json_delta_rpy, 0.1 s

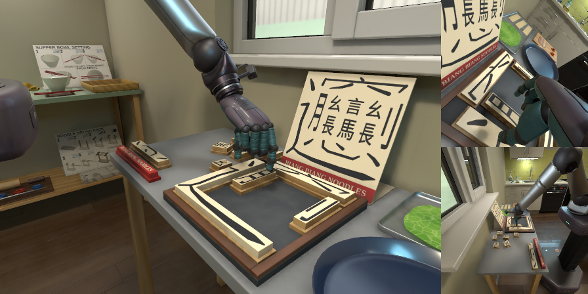R 510 -114 69, 0 0 -100, 10 -99 0, 49, tips 15 3 125, 15 90 126, 6 44 75, -10 40 66, -22 39 60. Base. Camera 146 -486 288, 56 75 -35, 80 -60 -1

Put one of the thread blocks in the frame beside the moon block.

{"arm": {"position": {"x": 0.1, "y": 7.9, "z": 2.1}, "rotation": {"roll": 0.2, "pitch": -0.4, "yaw": 5.7}, "grip": 0.38, "thumb": {"thumb_x": 0.0, "thumb_y": 4.6, "thumb_z": -0.1}, "index": {"index_x": 0.0, "index_y": -1.4, "index_z": -0.1}}}
